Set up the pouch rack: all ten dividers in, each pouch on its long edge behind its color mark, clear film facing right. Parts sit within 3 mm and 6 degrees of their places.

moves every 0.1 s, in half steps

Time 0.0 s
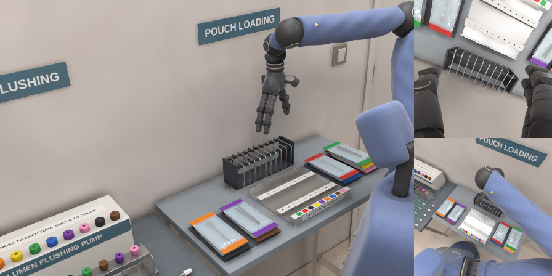C526 R550653597500600501441500419152t500408677i515590678m485590678e661576605

R500498496t500501500i500499500m500499500
R509498487t500509500i500491500m500491500
R519498470t500512500i500488500m500488500
R521496468t500511499i500489499m500489499
R512496482t500509499i500490499m500490499
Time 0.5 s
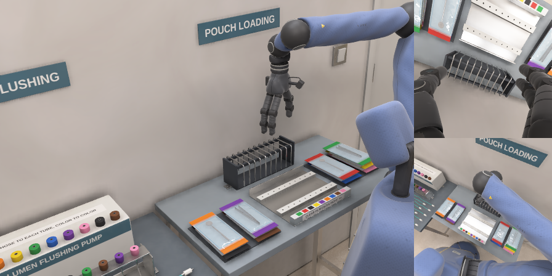C526 R553653593499600501441500419134t500421677i515577678m485577678e663577605

Rt500507500i500489500m500489500
Rt500506500i500488500m500488500
Rt500506500i500488500m500488500
Rt500507500i500488500m500488500
R500496496t500508500i500488500m500488500
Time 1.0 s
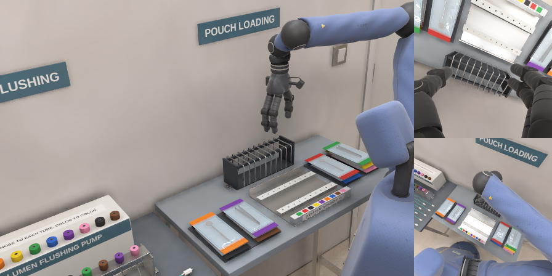C526 R553653593500600501441500419106t500431677i515560678m485560678e664577605

R502494494t500508500i500488500m500488500
Rt500509500i500488500m500488500
R502496494t500509500i500488500m500488500
Rt500509500i500488500m500488500
Rt500509500i500488500m500488500
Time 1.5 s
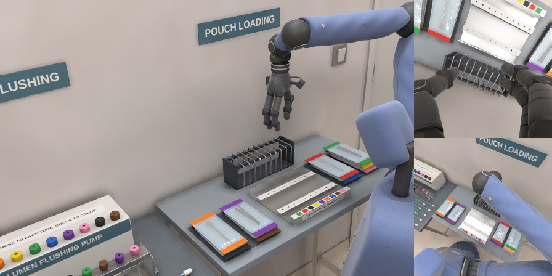C526 R553653592500600501441500419075t500444677i515542678m485542678e664577605

Rt500510500i500489500m500489500
Rt500511500i500495500m500495500 B498501500
Rt500512500i500496500m500496500 B489504499
Rt500512500 B476508497
Rt500502500i500497500m500497500 B462513495
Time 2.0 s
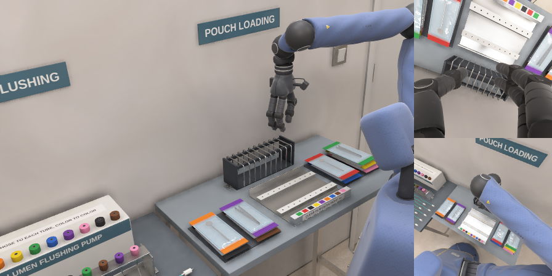C526 R558653587500600500441500420050t500461677i515533678m485533678e667577600

Rt500509498i500491498m500491498 B452517494
Rt500501500i500499500m500499500 B445519493
Rt500511498i500494499m500494499 B443520493
R497500501t500501501i500504501m500504501 B446519493
B453516494
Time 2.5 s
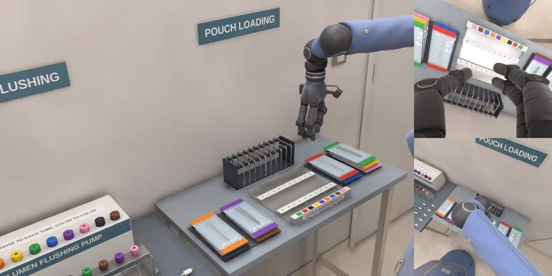C526 R578652563500600501439500421039t500468676i515529678m485529678e686577575

B463512495
B477508497
hold
Ri500501500m500501500
hold
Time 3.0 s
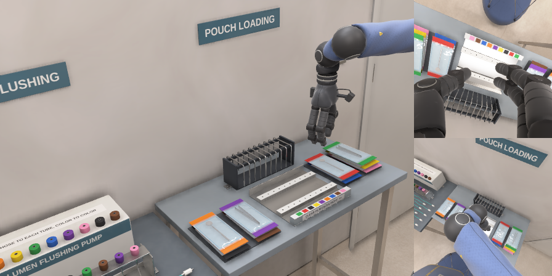C526 R583653558500600500438500421044t500466677i515532678m485532678e694577566

hold
hold
R501498494
hold
Re503498511
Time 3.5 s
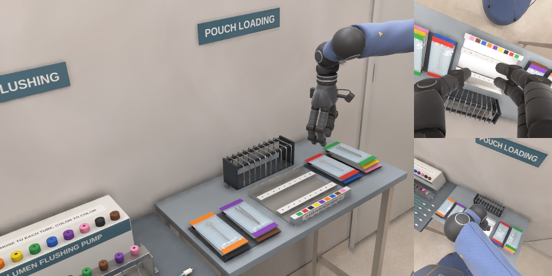C526 R583653557500600501438500421044t500466677i515533678m485533678e693577566

R501498498e502492515
Re504488521
Re503488523
Re503486527
Re502484529
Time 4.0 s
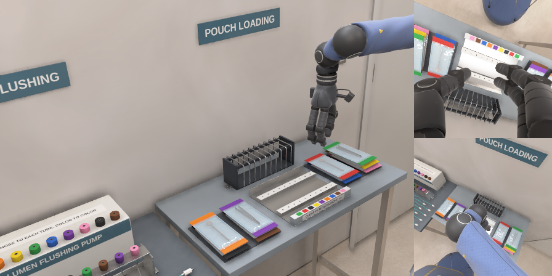C526 R583653558500600501438500421044t500466677i515533678m485533678e693573570

Re502482529
R500498496e502482529
Re502480529
Re502480529
Re500480528
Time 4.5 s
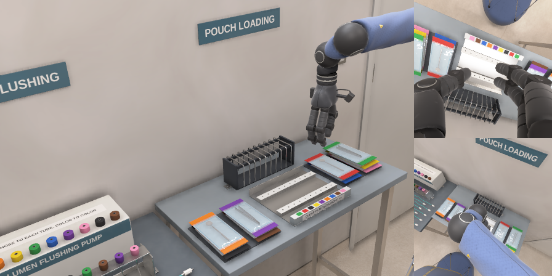C526 R583653557500600501438500421044t500466677i515533678m485533678e693567576

Re499480525
Re500482523
R502496497e501484522
Re500488519
Re501492514
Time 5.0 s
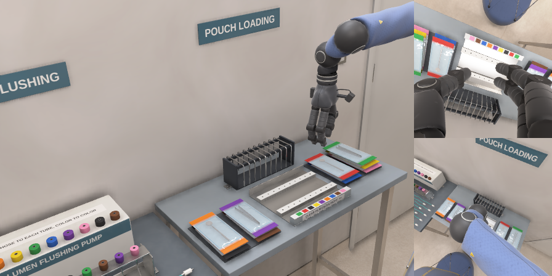C526 R583653557500600501438500421044t500466677i515533678m485533678e692561581

hold
Re502498508
hold
hold
hold
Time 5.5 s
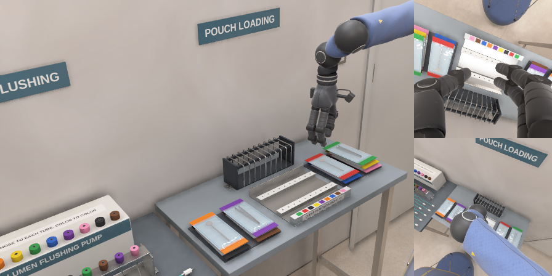C526 R583653558500600500438500421044t500466677i515533678m485533678e692559582

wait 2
R500494496
R500488496e502496504
R499482497e502488504
R499476497e502482504
R499470497e502478504
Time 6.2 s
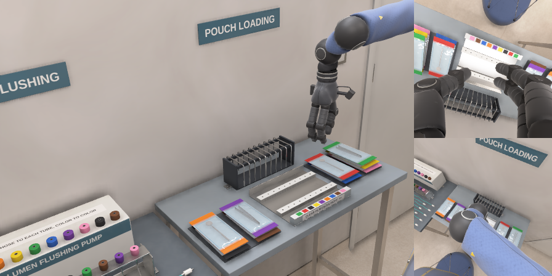C526 R583650558500600500438500421044t500466677i515533678m485533678e692557582

R500464496e502470504
R502458497e502464504
R502452497e502460504
R499446497e503458502
R499444497e503456499
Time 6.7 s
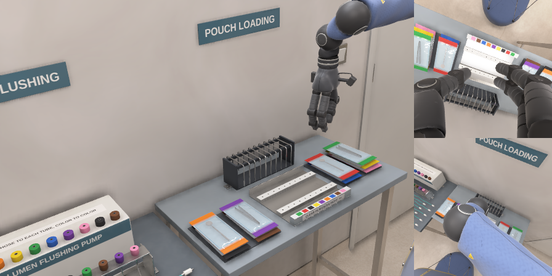C526 R583639557500600500438500421044t500466677i515533678m485533678e692546582

R499448497e503458502
R500452496e502460504
R502456497e501462505
R502454497e502460504
R499452497e502458504
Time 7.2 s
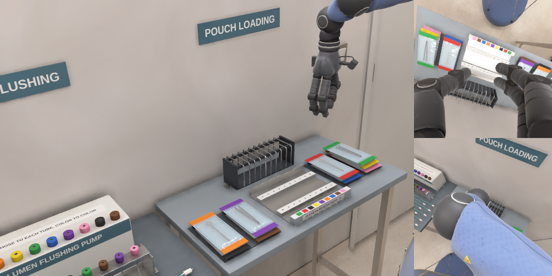C526 R583626558500600500438500421044t500466677i515533678m485533678e692534581

R499450497e502458504
R500452496e502460504
R500454496e502462504
R500458496e502462504
R499456497e502462504
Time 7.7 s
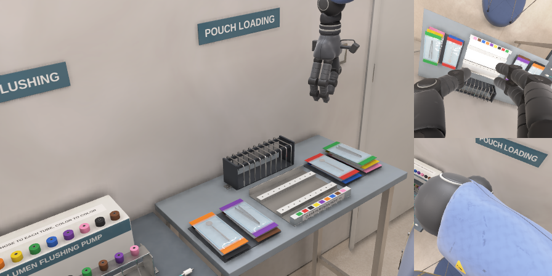C526 R583615557500600500438500421044t500466677i515533678m485533678e692523581

R500454496e502462504
R500454496e502462504
R502456497e504462505
R501458498e503462507
R500454496e502460504
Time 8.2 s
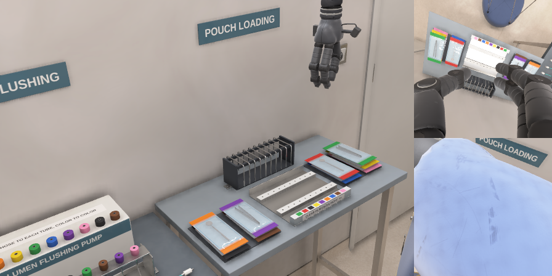C526 R583604558500600500438500421044t500466677i515533678m485533678e692511581

R500454496e502460504
R500450496e503460502
R500452496e502462504
R500456496e502464504
R499458497e502464504
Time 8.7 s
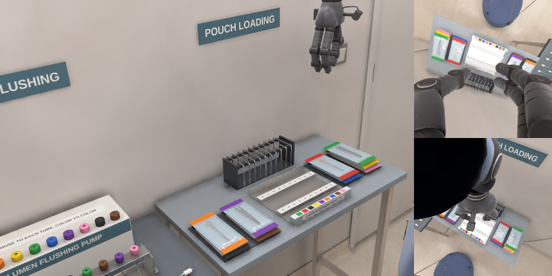C526 R583592557500600500438500421044t500466677i515533678m485533678e692500581

R499458497e502464504
R500458496e503464507
R502456497e504462505
R502454497e504460505
R500454496e502460504
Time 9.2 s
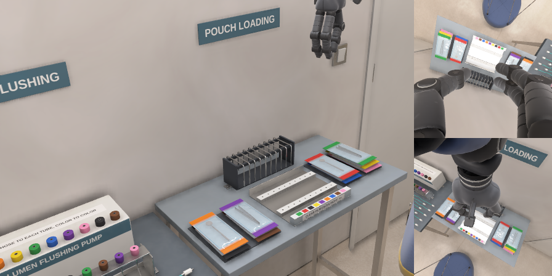C526 R583581558500600500438500421044t500466677i515533678m485533678e692489581

R500456496e501462505
R500454496e502462504
R500454496e502462504
R500454496e502462504
R500454496e502462504
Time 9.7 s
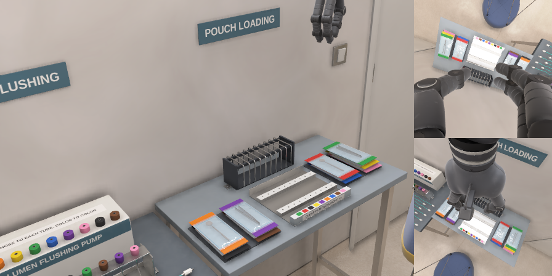C526 R583570558500600500438500421044t500466677i515533678m485533678e692478581

R500456496e502462504
R500456496e502462504
R500456496e504462505
R500456496e504462505
R500460496e503464507
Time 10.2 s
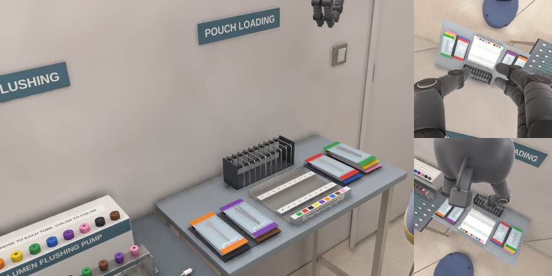C526 R583559558500600500438500421044t500466677i515533678m485533678e692466581

R500466496e502466508
R500472496e502474508
R500478496e503484507
R500486496e504494505
hold
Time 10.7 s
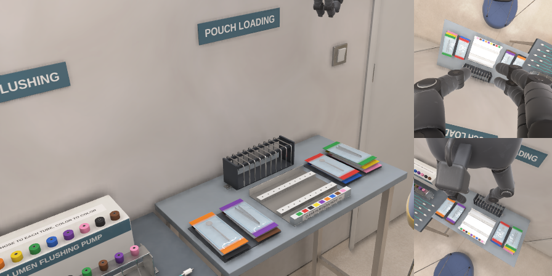C526 R583553558500600500438500421044t500466677i515533678m485533678e691460582

hold
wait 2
R499498497
R497504498
R496510500
R493514500501502498500
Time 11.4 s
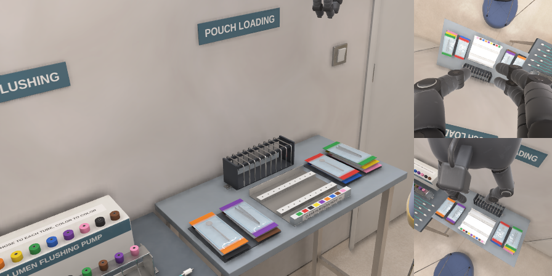C526 R582554558500600501438500421044t500466677i515533678m485533678e691460583

R489518503
R486524503501504498500
R485530505
R485534505503502499500e479522527
R484538507503504499500e475526530
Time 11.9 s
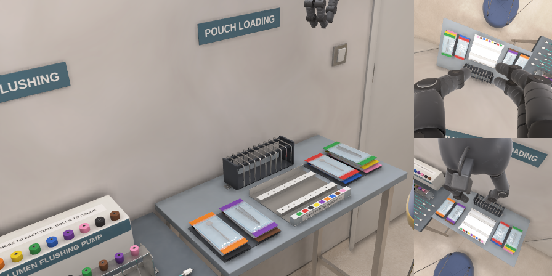C526 R578562560501600501436502423044t500466677i515533678m485533678e684462586

R483544506e473528530
R481548505502504501500e471528529
R481550505503504499500e469530533
R481554505503506499500
R481558505
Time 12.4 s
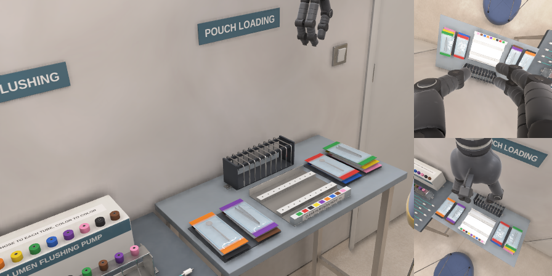C526 R573575563502600503433504426044t500466677i515533678m485533678e675468593

R481564505502506501500
R480566502502506501500e462544536
R481568500502506501500e460548537
R481570500502506501500e462550536
R483572497500506500500e463550534
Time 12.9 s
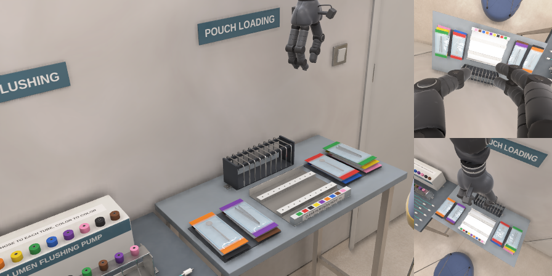C526 R568594565503600504429505429044t500466677i515533678m485533678e663478601

R486572496500506500500e463554534
R487572495502506501500e466554533
R489574491501506503500e467556532
R490574489501506503500e467558532
R491574488499506502500e468560530
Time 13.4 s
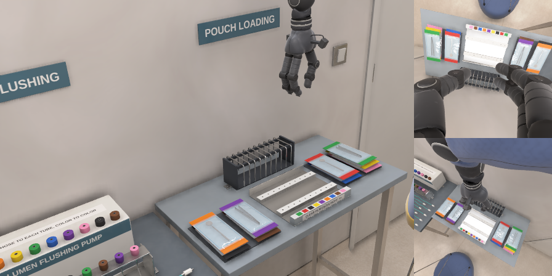C526 R564614564503600504425504434044t500466677i515533678m485533678e653491609

R495572485499506502500e470560527
R496570484499506502500e473560526
R496568484499506502500e474560524
R499566483499506502500e478558522
R500562481501506503500e481558521
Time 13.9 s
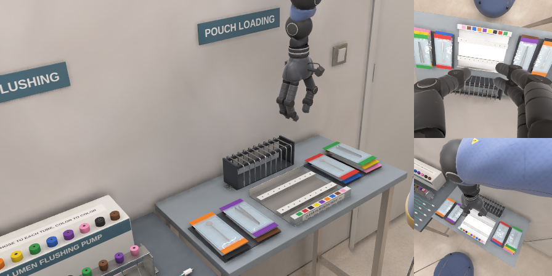C526 R563633561503600502422503438044t500466677i515533678m485533678e644505614

R500558481501506503500e483556520
R501554482499506502500e484556519
R502550480499504502500
R504546481499504502500
R504542481499504502500
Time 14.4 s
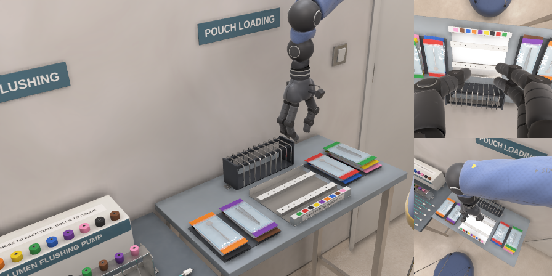C526 R563648557501600502419502441044t500466677i515533678m485533678e637517618

R503538483499504502500e498546515
R505532484499504502500
R505528487499504502500
R503522488
R503518488499502502500
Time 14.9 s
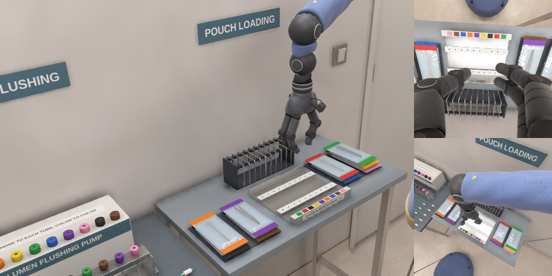C526 R563657554500600500417500444044t500466677i515533678m485533678e635526620

R502510489
R501506494500502500500
hold
hold
hold
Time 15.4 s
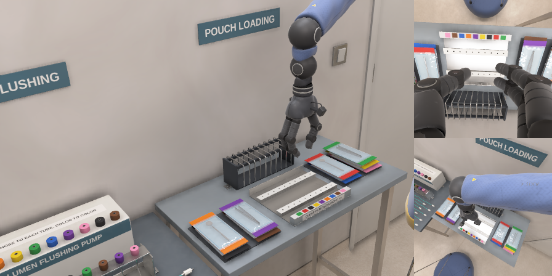C526 R564659553500600500416500445044t500466677i515533678m485533678e634527620

R490502513t500509500i500492500m500492500
R474508531t500513500i500488500m500488500
R457516556t500513500i500488500m500488500
R444520571500498500500t500511500i500488500m500488500
R438522582t500504498i500497499m500497499e500520504
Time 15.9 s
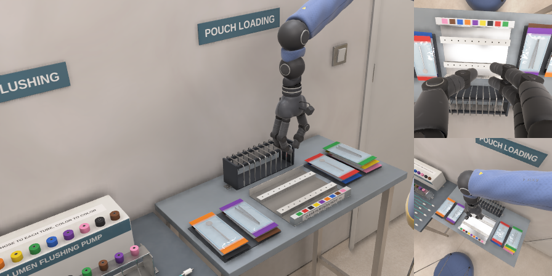C526 R556662564500600500417500445018t500480677i515520678m485520678e635531621

R436524585t500514495i500490497m500490497e492518502
R433524586t500502499i500498499m500498499e486520501
R433522586t500511497i500491498m500491498e484518500
R435522587501498503500t500496503i500501502m500501502e477518496
R436524585t500503499i500497499m500497499
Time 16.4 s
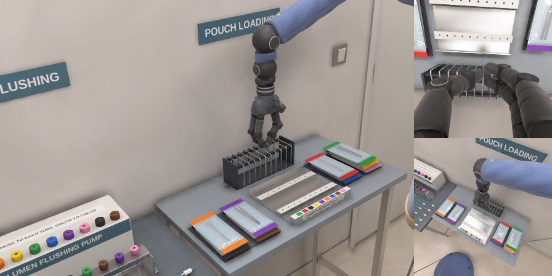C526 R539669588501600499417500444000t500490674i515512676m485512676e630535620

R441534576t500494503i500503502m500503502
R451544564
R470544538
R487534513e479524497
R498518499
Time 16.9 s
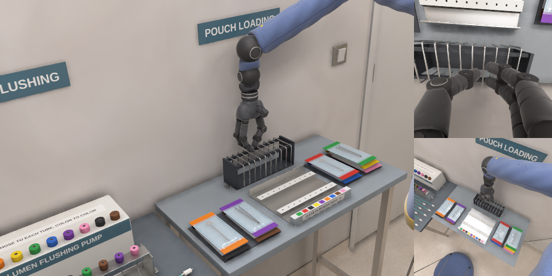C526 R528680602501600499417500444008t500484677i515515678m485515678e623542620

R500504496
hold
hold
R499508497
R499522497
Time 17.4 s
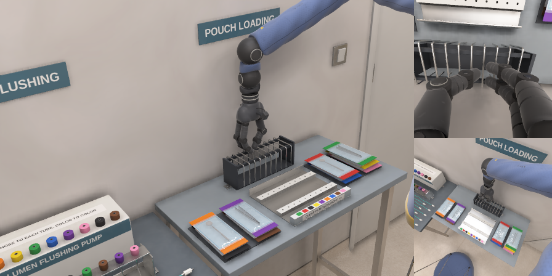C526 R528682602500600499417499444008t500484677i515515678m485515678e623543620

R501526498
R502522497503498499500
R502516497
R500512496
R500506496
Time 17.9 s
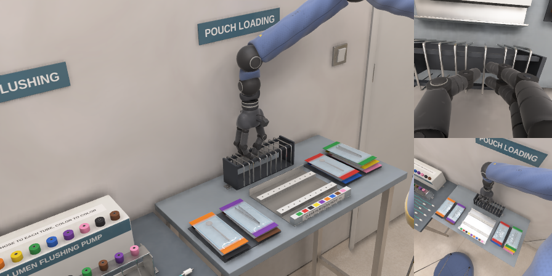C526 R528688603500600500418500443008t500484677i515515678m485515678e621546619

hold
hold
Rt500505500i500495500m500495500
hold
Rt500506500i500494500m500494500
